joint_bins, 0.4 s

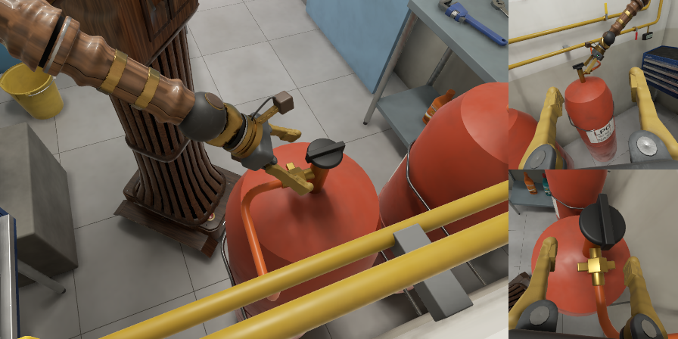R joints 136 45 16 101 16 -4 101, 596 -304 1228, 66 38 -65, 50 -87 0, 100. L joints 139 66 38 140 77 -15 23, 380 83 1389, 34 -94 -7, -93 -35 7, 100. Torso joints 628. Camera 653 -667 1756, -19 50 -84, 92 40 3

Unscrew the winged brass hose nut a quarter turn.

98 135 147 98 119 90 103 255 128 129 128 129 128 129 128 255 128
